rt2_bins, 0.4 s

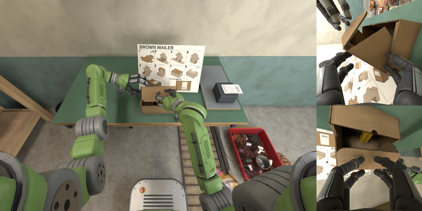R 523 -27 186, 79 35 -50, -41 91 0, 21, tips 18 -18 146, 18 19 147, -18 19 146, -18 -19 146. L 616 87 144, 2 -89 -45, -1 45 -89, 79, tips 18 48 147, 18 -47 147, -18 -48 147, -18 48 146. Base. Head 0 54. Camera 104 0 682, 58 0 -81, 0 -100 0

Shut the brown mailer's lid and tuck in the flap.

0 135 128 116 140 104 145 211 128 128 128 128 128 128 128 128 128 128 128 128 128 127 128 135 128 128 88 128 128 128 128 127 128 128 128 128 128 128 128 128 128 128 128 128
